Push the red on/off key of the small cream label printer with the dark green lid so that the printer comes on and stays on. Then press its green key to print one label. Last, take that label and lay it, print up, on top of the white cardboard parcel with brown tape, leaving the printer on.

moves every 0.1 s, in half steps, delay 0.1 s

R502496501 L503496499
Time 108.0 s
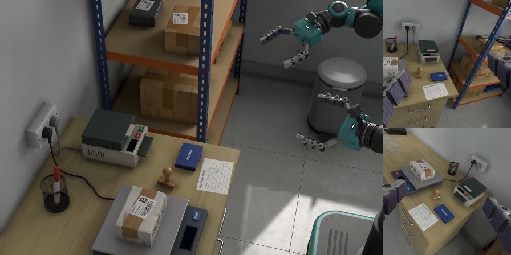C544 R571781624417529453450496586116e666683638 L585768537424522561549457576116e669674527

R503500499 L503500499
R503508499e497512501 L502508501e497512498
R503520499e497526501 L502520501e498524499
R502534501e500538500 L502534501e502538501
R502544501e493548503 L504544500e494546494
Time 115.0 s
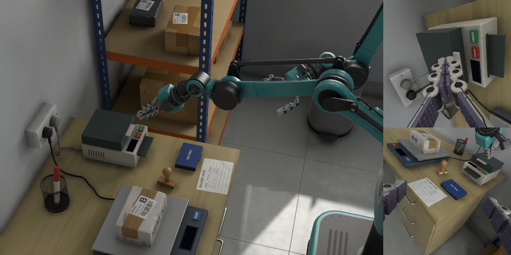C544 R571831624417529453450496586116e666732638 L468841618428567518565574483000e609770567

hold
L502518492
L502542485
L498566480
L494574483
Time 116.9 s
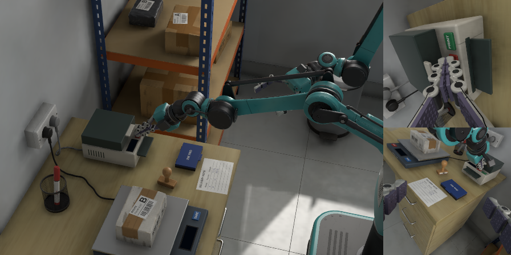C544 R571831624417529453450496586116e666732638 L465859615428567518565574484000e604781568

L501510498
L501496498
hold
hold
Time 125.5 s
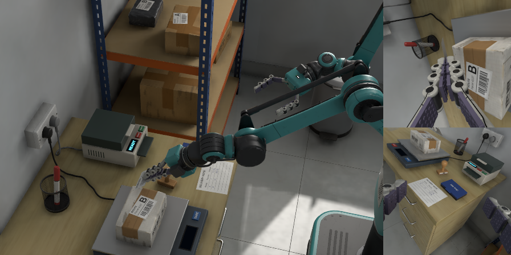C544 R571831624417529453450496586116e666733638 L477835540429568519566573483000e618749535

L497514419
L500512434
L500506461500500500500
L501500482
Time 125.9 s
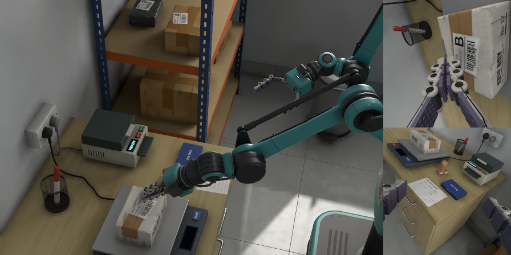C544 R571831623417529453450496586116e666733638 L476838526430569518566573483000e617752529

hold
hold
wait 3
L502496504
hold
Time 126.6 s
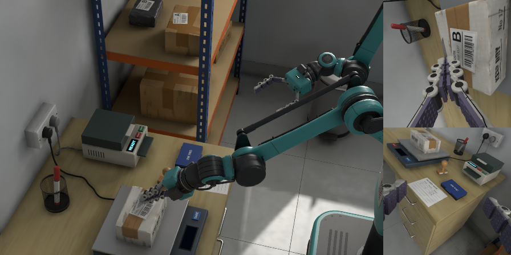C544 R571831623417529453450496586116e666733638 L476839525430569518566573483000e616752528

L502496504
hold
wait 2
L502504501
L502514501
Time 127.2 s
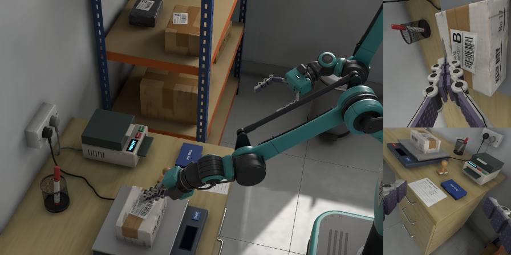C544 R571831623417529453450496586116e666733638 L476839525430569518566573483000e616752528

L502520501
L501518498498500499500
L503510499
hold
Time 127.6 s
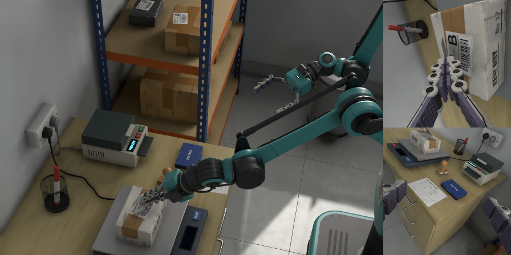C544 R571831623417529453450496586116e666733638 L476842525430569518566573483000e615754528

L502498501
hold
hold
hold
L502496501500500500520
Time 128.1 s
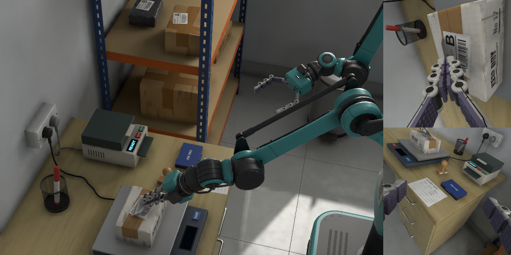C544 R571831623417529453450496586116e666733638 L476843525430569518567572482000e614754528

hold
hold
hold
L504496500
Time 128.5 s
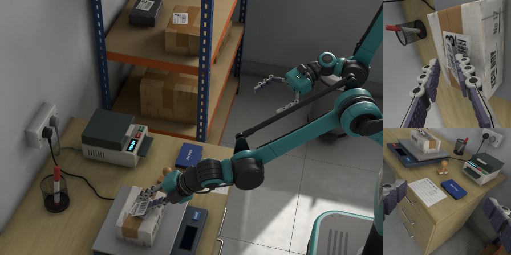C544 R571831623417529453450496586116e666733638 L476843525430569518567572482026e614754528

L510498499
L518500497502502501500
L526500495
L533498492500500500508
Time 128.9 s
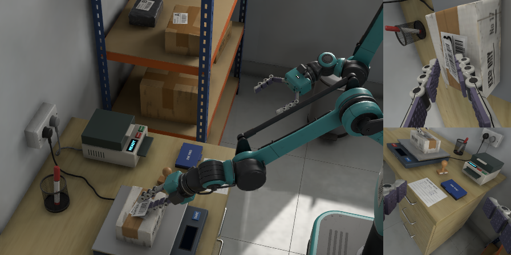C544 R571831623417529453450496586116e666733638 L478844524430569518567572482026e615754527

L540482491500500500500
L548464489500500500530
L554436488
L558412486500500500533
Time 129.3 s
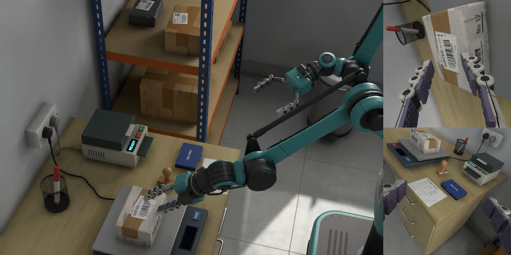C544 R571831623417529453450496586116e666733638 L485840523430569519566573482055e619749527

L558400486
L557400487500500500523
L546416490
L533438492
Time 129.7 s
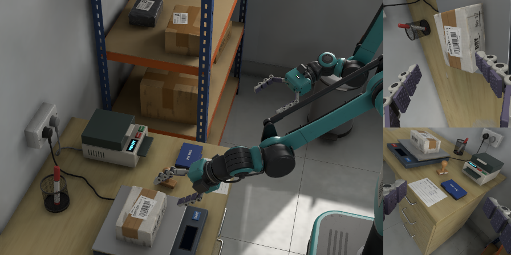C544 R571831623417529453450496586116e666733638 L495824520430569518567572482090e632739528

L519464495
hold
hold
hold
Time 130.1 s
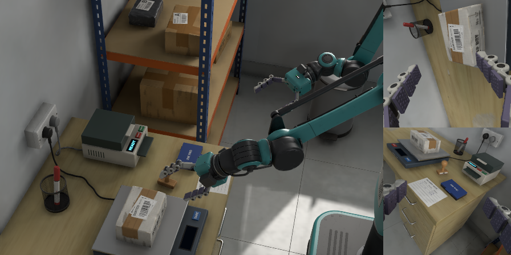C544 R571831623417529453450496586116e666733638 L498818519430569519567572483090e638735528

hold
hold
hold
hold
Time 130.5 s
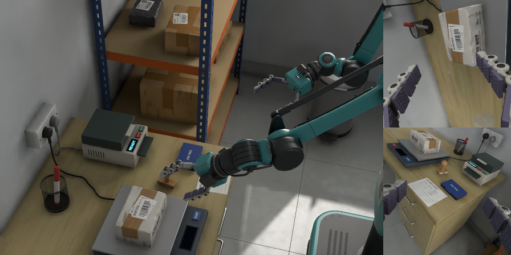C544 R571831623417529453450496586116e666733638 L498818519430569519567573483090e638735528

hold
hold
hold
hold
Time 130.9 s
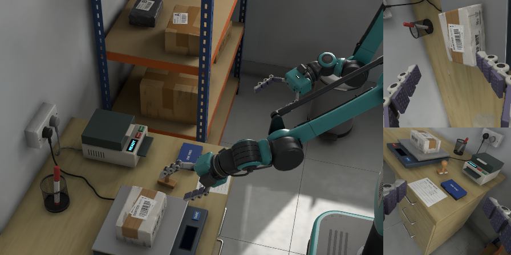C544 R571831623417529453450496586116e666733638 L498818519430569519567573483090e638735528

done
